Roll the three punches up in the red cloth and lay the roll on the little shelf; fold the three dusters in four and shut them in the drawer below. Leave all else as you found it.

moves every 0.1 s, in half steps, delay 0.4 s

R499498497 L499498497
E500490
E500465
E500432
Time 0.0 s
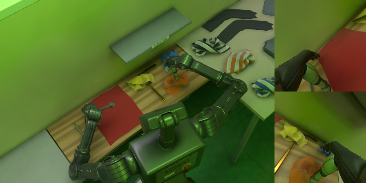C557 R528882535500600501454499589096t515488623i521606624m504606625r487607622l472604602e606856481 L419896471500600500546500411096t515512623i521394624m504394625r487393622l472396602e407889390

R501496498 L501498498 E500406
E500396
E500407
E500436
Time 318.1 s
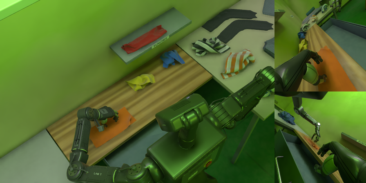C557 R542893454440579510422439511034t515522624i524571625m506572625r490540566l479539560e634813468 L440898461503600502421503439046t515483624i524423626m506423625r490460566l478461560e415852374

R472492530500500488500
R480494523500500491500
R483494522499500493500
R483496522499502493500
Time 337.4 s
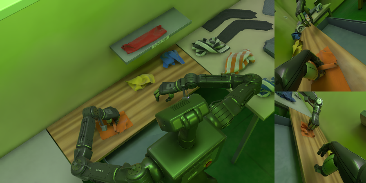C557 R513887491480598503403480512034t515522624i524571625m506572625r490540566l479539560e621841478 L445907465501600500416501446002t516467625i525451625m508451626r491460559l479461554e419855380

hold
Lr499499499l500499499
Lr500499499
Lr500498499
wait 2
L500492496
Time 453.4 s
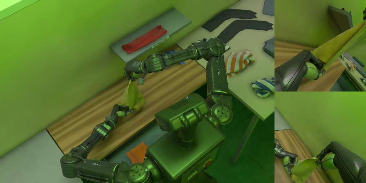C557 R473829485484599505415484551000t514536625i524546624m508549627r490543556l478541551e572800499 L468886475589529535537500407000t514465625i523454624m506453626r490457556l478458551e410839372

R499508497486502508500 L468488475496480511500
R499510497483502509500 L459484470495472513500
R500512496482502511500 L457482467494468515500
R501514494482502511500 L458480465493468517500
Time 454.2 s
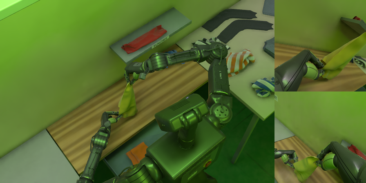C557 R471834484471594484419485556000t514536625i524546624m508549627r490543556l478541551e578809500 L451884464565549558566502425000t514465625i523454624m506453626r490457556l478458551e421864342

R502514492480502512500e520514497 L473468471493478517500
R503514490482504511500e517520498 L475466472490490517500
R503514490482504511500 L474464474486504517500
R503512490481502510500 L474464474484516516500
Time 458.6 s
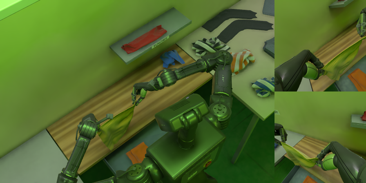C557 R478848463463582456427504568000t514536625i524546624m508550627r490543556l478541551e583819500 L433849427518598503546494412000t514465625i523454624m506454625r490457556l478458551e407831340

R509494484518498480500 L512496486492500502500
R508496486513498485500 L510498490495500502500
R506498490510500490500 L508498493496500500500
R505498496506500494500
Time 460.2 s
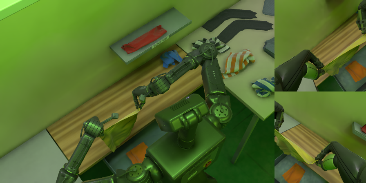C557 R482848458488596477427507568000t514536625i524546624m508550627r490543556l478541551e565808500 L437848422516598493547486413000t514465625i523454624m506453625r490457556l478458551e406830344

hold
hold
hold
hold
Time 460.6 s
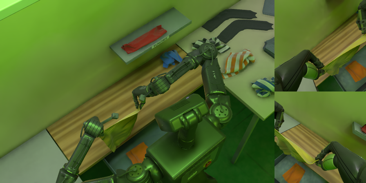C557 R482848458488596477427507568000t514536625i524546624m508550627r490543556l478541551e565808500 L437848422516598493547486413000t514465625i523454624m506453625r490457556l478458551e406830344

R509500500501508498500 L509500500
R518500505500516496500 L519502504501502498500
R524502507498522495500 L527502506501504498500
R529504509499528493500e499484497 L530502508501506498500
R531504510500530491500 L532502509502506497500
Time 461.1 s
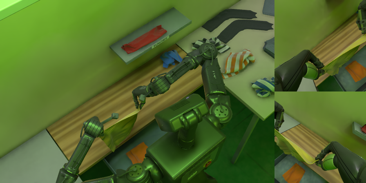C557 R482848458488596477428508569000t514536625i524546624m508550627r490543556l478541551e565807500 L437848422516598493548486413000t514465625i523454624m506453625r490457556l478458551e406830345

R531504510499530490500 L532504509502504497500
R529504509499530490500 L532504509502504497500
R528504511500528491500 L532504509501504498500
R529504509500528491500 L532504509501506498500
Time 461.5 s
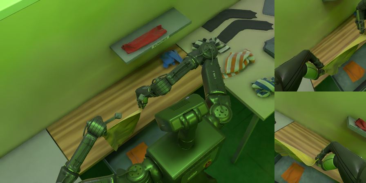C557 R487849460488597478442511580000t514536625i524546624m508550627r490543556l478541551e565805500 L442849424518598493545486412000t514465625i523454624m506453625r490457556l478458551e406832349

R529504509499530490500 L530504508504506497500
R527504509499528490500 L528504507502504497500
R523502508500522491500e499480497 L524504507501504498500
R519502506501516494500e503472495 L519502506501504498500
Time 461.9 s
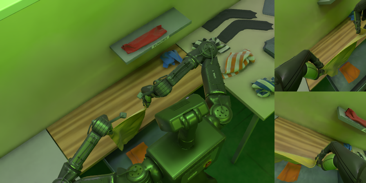C557 R493850462490597480461515591000t514536625i524546624m508550627r490543556l478541551e564803500 L449851426519598493541486410000t514465625i523454624m506453625r490457556l478458551e406833354

R514500503500514496500e502478497 L514500503
Re499488497 L509498500
R504498500
hold
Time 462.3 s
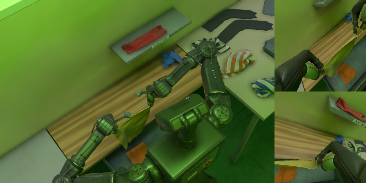C557 R498851464492598481480517596000t514536625i524546624m509550627r490543556l478541551e564800499 L454852428521598494538486409000t514465625i523454624m506453625r490457556l478458551e406835358

hold
hold
R501498498
hold
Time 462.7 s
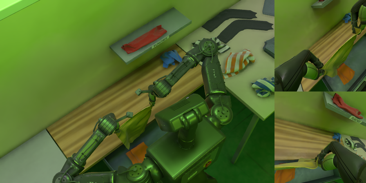C557 R499851465493598481485518597000t514536625i524546624m509550627r490543556l478541551e564798499 L456852428521597494537486408000t514465625i523454624m506453625r490457556l478458551e406835359

hold
hold
hold
hold
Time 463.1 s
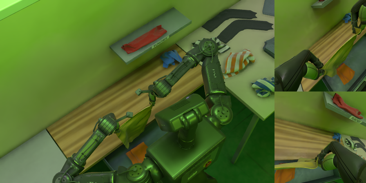C557 R499851464493598481485518597000t514536625i524546624m509550627r490543556l478541551e564798499 L456852428522597494537486408000t514465625i523454624m506453625r490457556l478458551e406835359

hold
hold
hold
hold
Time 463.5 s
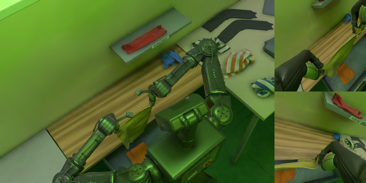C557 R499851464493598481485518597000t514536625i524546624m509550627r490543556l478541551e564798499 L456852428522597494537486408000t514465625i523454624m506453625r490457556l478458551e406835359

hold
hold
hold
R503512499 L503512499502500501500
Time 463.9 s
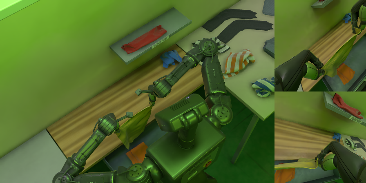C557 R499851464493598481485518597000t514536625i524546624m509550627r490543556l478541551e564798499 L456852428522597494537486408000t514465625i523454624m506453625r490457556l478458551e406835359

R502528501502498501500 L502528501
R502542501503498502500 L499542502502500501500
R501548503503498502500 L497548505503500502500
R497548505503496502500 L493548508
R494544506503494502500 L492544509503498502500
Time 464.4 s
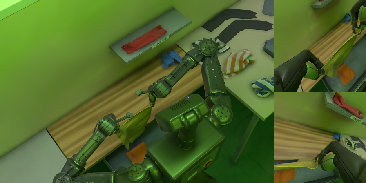C557 R499854465493598481484517597000t514536625i524546624m509550627r490543556l478541551e563800499 L456855428521598495538487408000t514465625i523454624m506453625r490457556l478458551e407837358

R490540510505494503500 L488540514506498501500
R481538517507492504500 L481538517506500501500
R474534522507492504500 L472534521505500503500
R469532526504492505500e494516499 L467532525505498503500
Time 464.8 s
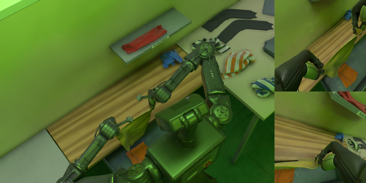C557 R498865466492598484481515597000t514536625i524546624m509550627r490543556l478541551e562806500 L454866430520598497538489408000t514465625i523454624m506453625r490457556l478458551e408842353

R467530525504492505500e493510501 L466530524
R467526523506492506500e489516499 L465528522503498502500
R462524518506490506500e487516499 L461522520505498503500e501500487
R461522512504488505500 L463522513506498501500
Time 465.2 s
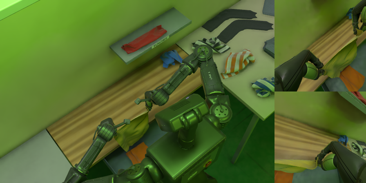C557 R492873471491599487475510596000t514536625i524546624m509550627r490543556l478541551e561811500 L448874435519598500539493408000t514465625i523454624m506453625r490457556l478458551e410845349

R456514509505486507500 L457514510
R455522507504486505500 L453522506503498502500
R452518508504488505500 L452516508505498503500
R454516508503488506500 L452516508505498503500
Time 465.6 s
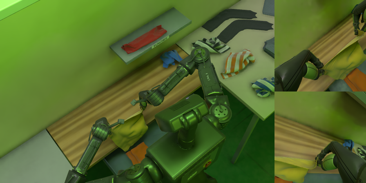C557 R484878475488599490468506594000t514536625i524546624m508550627r490543556l478541551e558814500 L440879440518598504540496408000t514465625i523454624m506453625r490457556l478458551e410845347

R456516509503488506500 L454516508503498502500
R456516512503488506500 L455516511503498502500
R456516512503490506500e476508493 L455516514503498502500
R455516514503490506500 L455516514503498502500
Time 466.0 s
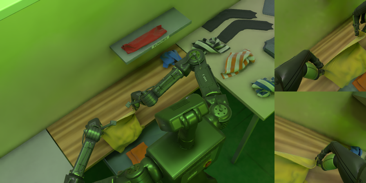C557 R473883477486599491458502591000t514536625i524546624m508550627r490543556l478541551e553817499 L429884441516598506541499409000t514465625i523454624m506453625r490457556l478458551e410845343

R455516514503488504500 L455514514503498502500
R458516518503488504500 L456514517
R460516521502490505500 L460516521502498501500
R464516523502490505500 L465516526503498502500
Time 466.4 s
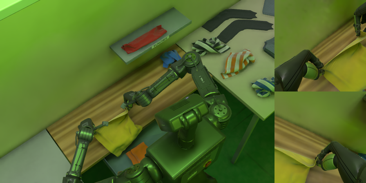C557 R463887480483598492451498587000t514536625i524546624m508550627r490543556l478541551e548820498 L419888444515598508542501409000t514465625i523454624m506453625r490457556l478458551e411846342

R466514527502492505500 L465514529
R469514531499492506500e487506495 L467514530502498501500
R470516533499492506500 L469514531
R469514535502492505500 L468514532
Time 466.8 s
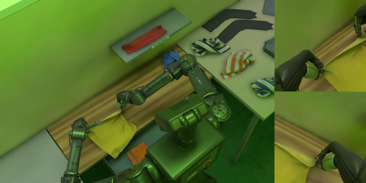C557 R453891485481598492444496583000t514536625i524546624m508550627r490543556l478541551e544823496 L409892449515598510543503410000t514465625i523454624m506453625r490457556l478458551e411848345

R470516533500492504500 L469514535502500501500
R470514533500492504500 L469514535
R473514531500492504500 L472512533
R478510531500494504500 L477510528501500503500
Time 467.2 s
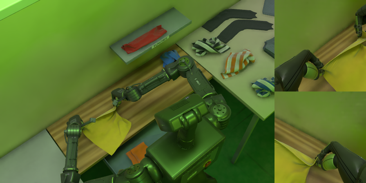C557 R446895492479597491439494579000t514536625i524546624m508550627r490543556l478541551e542825495 L402895456515598511544503410000t514465625i523454624m506453625r490457556l478458551e411850352

R484508525500496504500 L483506522e502498529
R488504516 L488504516e502496522
R496502507 L495500509
R501498503 L501498503502500501500
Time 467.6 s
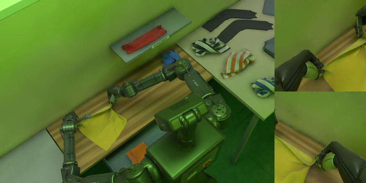C557 R439898499477597489435493576000t514536625i524546624m508550627r490543556l478541551e539828494 L395899463514598511544504410000t514465625i523454624m506453625r490457556l478458551e412851360

hold
hold
hold
hold
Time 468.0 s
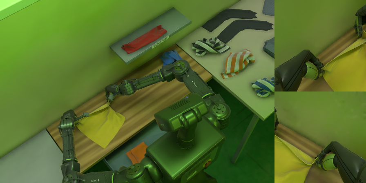C557 R437899501476596489434492575000t514536625i524546624m508550627r490543556l478541551e538829493 L393900465514598512544505410000t514465625i523454624m506453625r490457556l478458551e413851363

R503504502 L501504503
R503512502500498500500 L500510504
R503516502 L499514506
R503514504 L497514505
R502508501
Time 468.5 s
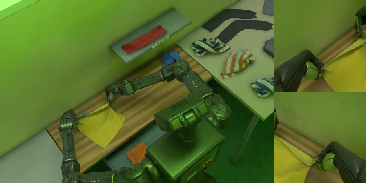C557 R437899501476596489434492575000t514536625i524546624m508550627r490543556l478541551e538829493 L393900465514598512544505410000t514465625i523454624m506453625r490457556l478458551e413851363

hold
hold
hold
R502498505l500501500 L498498503
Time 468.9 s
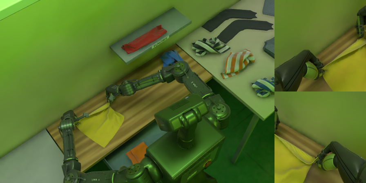C557 R437902502476596489434492574000t514536625i524546624m508549627r490543556l478541551e537831492 L392903467514598512544505410000t514465625i523454624m506453625r490457556l478458551e413852365

R498496512t502516495i498498499m497494496r500500501l500500501e490494497 L493496508t502486495i499502499m500503497r500501501l500500501
R497496514t501504498i501509502m498504498r500499502l500500503e489494496 L493494512t502497498i501490502m501492499r500502504l500500503
R495496513t501493499i501516502m499513499r500498506l500499505e491498495 L492494509t501506499i502482501m501483500r500501506l500501505
R497498514t501490499i501518500m500514498l501498506e491500495 L494496510t501510500i501481501m500484500r500501506l501502507
R498496512t501489500i500515500m500514500l501498505 L494496510i500485500m500486501l501502505
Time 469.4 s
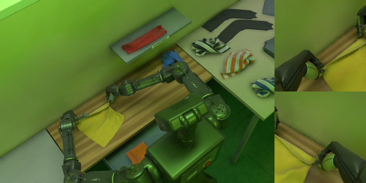C557 R437902503476596489434492575000t514536625i524547624m508550627r490543556l478542551e537830492 L391903467514598512544505410000t514465625i523454624m506453625r490457556l478458551e414852366

R496494511t500495500i500508499m500507500r500500502 L494496510i499493499m500494500r500500502
R496496511r500500502 L493496508r500500502
R498498508r500500502l500500501 Lr500500502l501500501
Rr500500502
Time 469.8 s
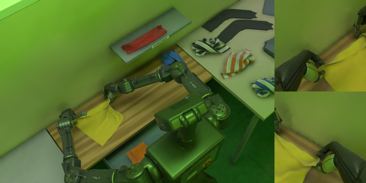C557 R435902506476596489434492574022t515528624i524564626m507565625r490541562l479540558e535830492 L389903470514598512544505410022t515472624i524435626m506435625r490459563l478460558e414852369

Rr500500502 Lr500501501
R504496497 L503496499t500499500r500501501
hold
hold
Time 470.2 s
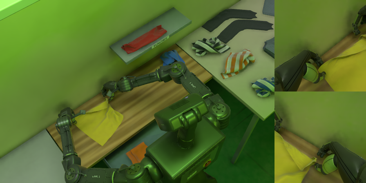C557 R434902508476596489434492574026t515526624i524567625m507567625r490541565l479539559e534830491 L388903471514598512544505410026t515474624i523433625m507433625r490459565l479461559e414851371

hold
hold
hold
L504496500
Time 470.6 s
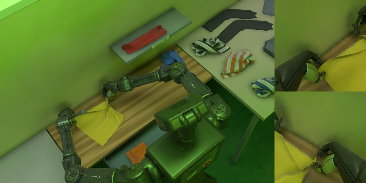C557 R434902508476596489434492574026t515526624i524567625m507567625r490541566l479539559e534830491 L388903471514598512544505410026t515474624i523433625m507433625r490460566l479461559e414851371

hold
hold
hold
R504480497501500498500 L503474499499500502500
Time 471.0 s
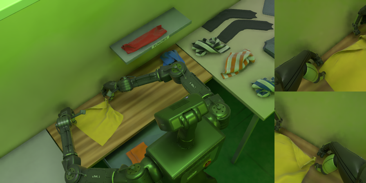C557 R434902508476596489434492574026t515526624i524567625m507567625r490541566l479539559e534830491 L388903471514598512544505410026t515473624i523433625m507433625r490460566l479461559e414851371

R504464497504500497500 L504452497497500505500
R507454495506500494500 L509448492496498507500
R510456490505498491500 L518458485494498506500
R517462482505494491500 L534468473495498504500
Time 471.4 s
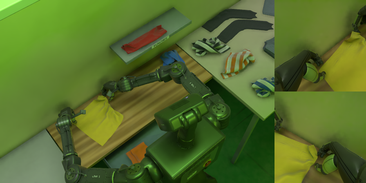C557 R434901508477597489434492574026t515526624i524567625m507567625r490541566l479539559e534829491 L388901471513598512544505410026t515473624i523433625m507433625r490460566l479461559e414851371

R527474472503490490500e509468508 L550478459494498503500
R538482462502490488500 L565486445493498505500
R543482453502490488500 L573486440493498505500
R546486448501490489500 L575492441492498502500
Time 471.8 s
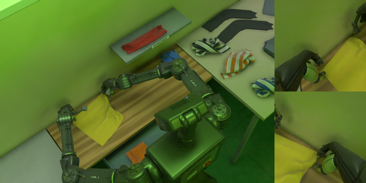C557 R436892506482598492432493573026t515526624i524567625m507568625r490541566l479539559e535823493 L391892468509599509545504411026t515473624i523433625m507433625r490460566l479461559e412848367

R546490450501490489500 L573496444492498502500e496494463
R544496454501490489500e511480504 L568502449492498502500
R541502456501492489500 L562504450493498501500
R540506458503492490500 L561512452493498501500
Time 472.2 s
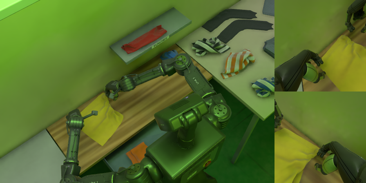C557 R445889496490599493426497567026t515526624i524567625m507568625r490541566l479539559e540817495 L406890456505600504546501411026t515473624i523433625m507433625r490460566l479461559e410847356

R540510461503492490500 L559518455495498502500
R537514466502494492500 L555522460495498502500
R533514470502496492500 L549522466495498502500
R527514476501496494500 L540518474496498500500
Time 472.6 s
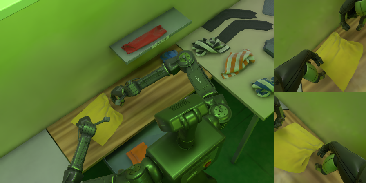C557 R454889487498600495422502563026t515526624i524567625m507568625r490541566l479539559e543814496 L419891445504600500548498412026t515473624i523433625m507433625r490460566l479461559e410847349

R520510481500496496500e500498500 L529514482496500500500
R512504491e500496500 L515506490497500501500
Re500496500
L503498499
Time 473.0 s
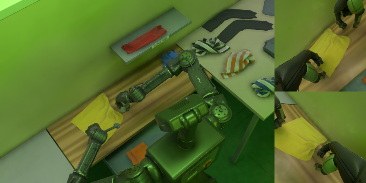C557 R461893480504600497420505560026t515526624i524567625m507568625r490541566l479539559e544815497 L429896437503600497549496413026t515473624i523433625m507433625r490460566l479461559e412850346

hold
R504498497502500501500 L502498501
R513496493504498505500 L497500505
R524496486508498511500 L490504510500498500500
R535494478510498515500 L485508514
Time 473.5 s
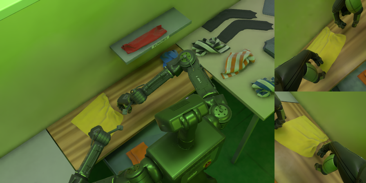C557 R462893479505600497419506559026t515526624i524567625m507568625r490541566l479539559e544814496 L431897436503600496549495413026t515473624i523433625m507433625r490460566l479461559e412851346

R542492473513496519500 L484512516500496500500
R543490472513496521500 L484514516
R543492472513496521500e535520508 L486516517500498500500e502504505
R543492472513496521500e529520505 L488518516500498500500e502502513
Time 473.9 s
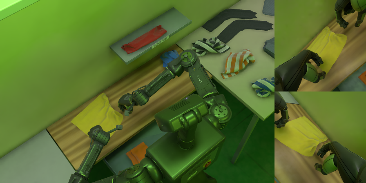C557 R465893478500600501419499558026t515526624i524567625m507568625r490541566l479539559e548815498 L429898437503600495550495414026t515473624i523433625m507433625r490460566l479461559e412851347

R542492471512496520500 L489520515
R540494474511496518500 L491520511
R535494478510498515500 L495516509
R526494482509498512500 L497514505
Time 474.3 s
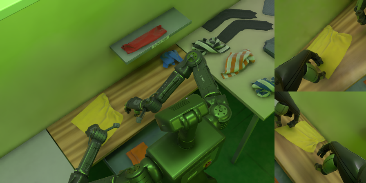C557 R473891472484598511419481555026t515526624i524567625m507568625r490541566l479539559e555820500 L425902441503600495552494415026t515473624i523433625m507433625r490460566l479461559e413852350

R520496486507498508500 L498512503
R511498492
R504498497501500503500 Lm500499501
Li501498501
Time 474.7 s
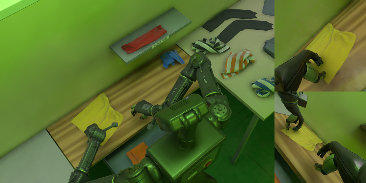C557 R480890467472594518421467551026t515526624i524567625m507568625r490541566l479539559e560826500 L423906444503600495552494415026t515473624i523433625m507433625r490460566l479461559e413854351

Lm500498501
L502504497i501497502
L509504489m500497502
L516504479i501496501
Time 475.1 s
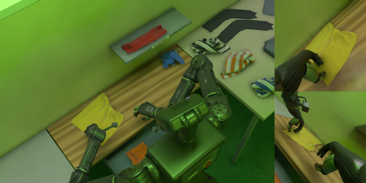C557 R482890466469593520422463550026t515526624i524567625m507568625r490541566l479539559e561827500 L423907444503600496552495415024t515473624i523434624m506434624r490460566l479461559e414854351

L524506470
L530506464i500498500
L531506460i500499500m499500500
L530506459
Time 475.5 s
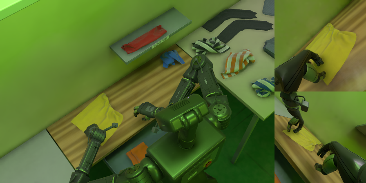C557 R482890466469593520422463550026t515526624i524567625m507568625r490541566l479539559e561827500 L424906443503600496552496415027t515473624i524432626m507432626r490460566l479461559e414854350

L529506461i500501500
L531506462m500501500
L530506464
L525506468i500501500
